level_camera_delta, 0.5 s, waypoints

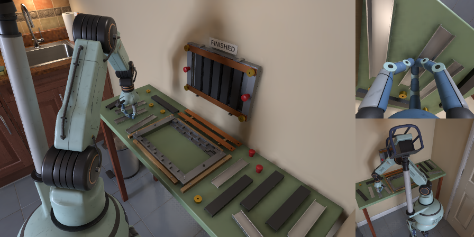R -241 659 926, 0 100 0, -61 0 79, 1, tips 0 -10 147, 7 5 146, -7 5 147. Base. Camera 677, -1 59 80, 100 2 0

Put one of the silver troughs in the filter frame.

R514457487500500500499t500512494i487492492m513492492 B500500500
